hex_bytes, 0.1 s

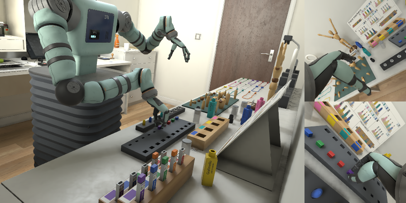R 65 356 846, 0 100 0, 82 0 -57, 4, tips 13 27 105, 13 51 106, 5 37 62. L 151 130 1239, 0 100 0, -91 0 40, 81, tips 13 10 103, 18 -89 104, 3 -90 105. Base. Camera 396, 3 29 96, 100 -10 0

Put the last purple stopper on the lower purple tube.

7FE7FE811800800800FFF8008168008057E3801800800800800800800800800800000800800800800800800800800800800800800
